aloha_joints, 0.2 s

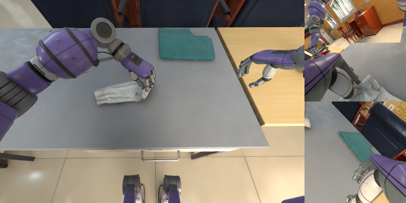R joints 16 111 -7 117 -86 23 -174, 468 -342 852, 0 -1 -100, 91 41 -1, 37, tips 15 21 124, 21 72 125, 4 73 125, -12 72 121. L joints 91 33 -63 89 108 -77 -69, 464 25 805, -8 -18 -98, 40 89 -20, 1, tips 15 -36 125, 22 -53 126, 3 -52 127, -13 -48 122. Torso joints 328. Base. Head 0 60. Camera 180 0 1191, 50 0 -87, 0 -100 0
[1.587, 0.581, -1.105, 1.549, 1.884, -1.349, -1.208, 0.01, 0.015, -0.036, 0.125, 0.022, -0.053, 0.126, 0.003, -0.052, 0.127, -0.013, -0.048, 0.122, 0.288, 1.946, -0.120, 2.049, -1.504, 0.399, -3.029, 0.38, 0.015, 0.021, 0.124, 0.021, 0.072, 0.125, 0.004, 0.073, 0.125, -0.012, 0.072, 0.121, 0.328, 0.000, 0.000, 0.000, -0.001, 1.049]

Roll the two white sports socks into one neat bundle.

[1.582, 0.589, -1.099, 1.556, 1.889, -1.341, -1.207, 0.00, 0.022, -0.082, 0.097, 0.018, -0.024, 0.111, 0.005, -0.035, 0.117, -0.013, -0.048, 0.122, 0.288, 1.946, -0.120, 2.050, -1.505, 0.399, -3.027, 0.38, 0.015, 0.020, 0.124, 0.021, 0.073, 0.125, 0.004, 0.073, 0.125, -0.012, 0.072, 0.121, 0.328, 0.000, 0.000, 0.000, -0.001, 1.047]
